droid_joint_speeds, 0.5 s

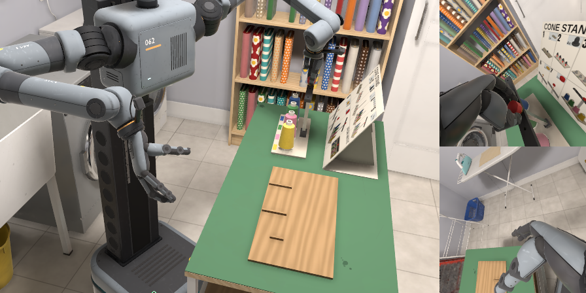R joints -44 85 38 133 -111 49 -40, 456 -288 292, 63 63 -45, 26 -72 -64, 96, tips 17 -13 122, 29 106 123, 6 107 125, -18 107 121. L joints 62 113 -76 110 -101 97 -52, 362 510 256, -3 -4 -100, 46 -89 2, 23, tips 17 -27 123, 25 -67 125, 6 -67 124, -14 -43 57. Torso joints 727. Base. Camera 1055 -880 916, -53 66 -54, 76 65 4

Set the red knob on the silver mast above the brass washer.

[-0.01, -0.01, 0.00, 0.00, 0.00, 0.00, -0.01, 0.00, 0.000, 0.000, 0.000, 0.000, 0.000, 0.000, 0.000, 0.000, 0.000, 0.000, 0.000, 0.000, 0.01, -0.01, 0.02, -0.01, 0.00, 0.03, -0.01, 0.92, 0.000, 0.005, 0.001, 0.000, 0.000, 0.000, 0.000, -0.002, 0.000, 0.000, 0.000, 0.000, 0.000, 0.000, 0.000, 0.000]
